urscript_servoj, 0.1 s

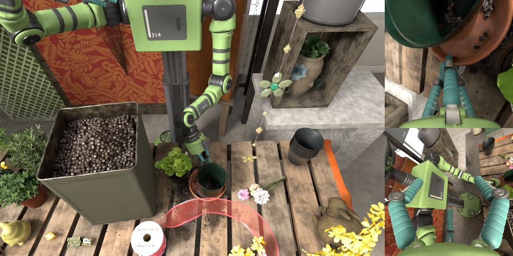R joints 97 46 -43 94 -30 94 -29, 329 -103 643, -35 80 -48, 93 37 -5, 102. L joints 15 5 -36 89 -22 -92 61, 495 155 30, 41 40 -82, 52 -84 -16, 11. Torso joints 890. Camera 970 96 867, -63 0 -78, 1 100 -2
servoj([1.6876, 0.7967, -0.7542, 1.6475, -0.5267, 1.6377, -0.5000]) # right
rq_move(0) # right
servoj([0.2668, 0.0842, -0.6234, 1.5554, -0.3780, -1.6045, 1.0703]) # left
rq_move(228) # left
set_torso([0.890])

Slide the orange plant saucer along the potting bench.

rq_move(230) # left
